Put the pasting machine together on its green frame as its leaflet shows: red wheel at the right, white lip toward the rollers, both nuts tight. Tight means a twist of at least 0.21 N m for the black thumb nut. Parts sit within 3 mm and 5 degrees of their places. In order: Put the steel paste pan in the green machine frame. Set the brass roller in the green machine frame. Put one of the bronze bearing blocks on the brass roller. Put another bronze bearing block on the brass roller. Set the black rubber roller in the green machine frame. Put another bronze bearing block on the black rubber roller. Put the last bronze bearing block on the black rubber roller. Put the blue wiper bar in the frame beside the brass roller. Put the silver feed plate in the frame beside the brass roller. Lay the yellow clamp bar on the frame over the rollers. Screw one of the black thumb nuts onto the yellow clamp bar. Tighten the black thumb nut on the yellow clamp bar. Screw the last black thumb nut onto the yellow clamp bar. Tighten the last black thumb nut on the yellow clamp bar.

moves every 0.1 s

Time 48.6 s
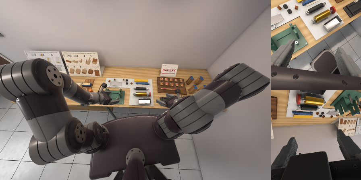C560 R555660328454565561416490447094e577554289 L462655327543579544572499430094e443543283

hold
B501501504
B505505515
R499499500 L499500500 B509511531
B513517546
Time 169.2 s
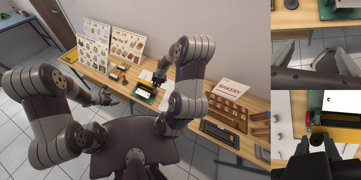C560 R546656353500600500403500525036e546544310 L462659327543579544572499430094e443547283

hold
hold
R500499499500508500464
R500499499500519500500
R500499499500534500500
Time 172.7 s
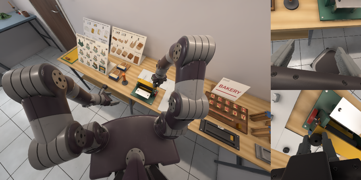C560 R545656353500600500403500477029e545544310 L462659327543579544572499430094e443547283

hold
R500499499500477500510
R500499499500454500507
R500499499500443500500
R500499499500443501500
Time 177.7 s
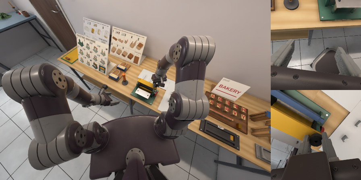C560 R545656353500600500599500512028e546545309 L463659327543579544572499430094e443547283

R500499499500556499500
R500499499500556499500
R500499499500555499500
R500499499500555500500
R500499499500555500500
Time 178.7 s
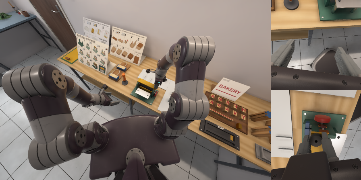C560 R545656353500600500468500405028e545545309 L463659327543579544572499430094e443547283

R500498499500556500500
R500498499500555500500
R500498499500555499500
R500498499500552499500
R500498499500533500500
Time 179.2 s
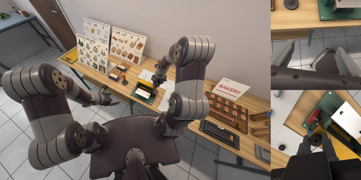C560 R545656353500600500406500466028e545545309 L462659327543579544572499430094e443547283

R500498499500513500500
hold
hold
R500498499500477500510
R500498499500454500508
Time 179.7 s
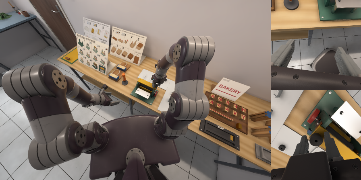C560 R545656353500600500406500466039e545545309 L462659327543579544572499430094e443547283

R500499499500443500500
R500500499500443501500
R500500499500443501500
R501499499500443501500
R500499499500443501500
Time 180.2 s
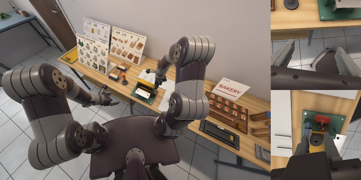C560 R546656353500600500482500402036e545545309 L463659327543579544572499430094e443547283

R500499499500443500500
R500499499500443500500
R500499499500443501500
R500500499500444501500
R500500499500444500500
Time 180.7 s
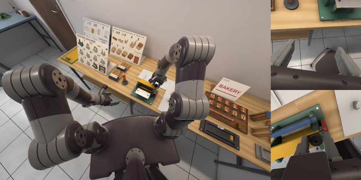C560 R546656353500600500581500442036e546545309 L462659327543579544572499430094e443547283

R500499499500443500500
R500499499500443501500
R500499499500443501500
R500499499500443500500
R500499499500444500500
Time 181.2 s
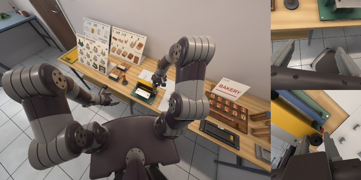C560 R545656353500600500591500540036e545545309 L462659327543579544572499430094e443547283

R500499499500444500500
R500500499500443501500
R500500499500443501500
R501499499501443500500
R500499499501443500500
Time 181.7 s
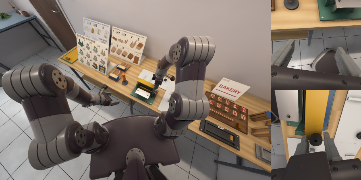C560 R546656353500600500512500599036e545545309 L462659327543579544572499430094e443547283

R500499499500443500500
R500499499500443500500
R500499499500443501500
R500499499500444501500
R500499499500444500500
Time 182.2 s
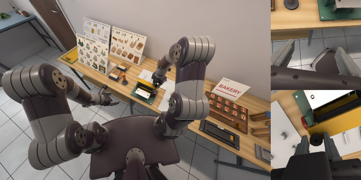C560 R546656353500600500421500561036e545545309 L462659327543579544572499430094e443547283

R500499499501447500500
R500500499500466501500
R500500499500487501500
hold
hold
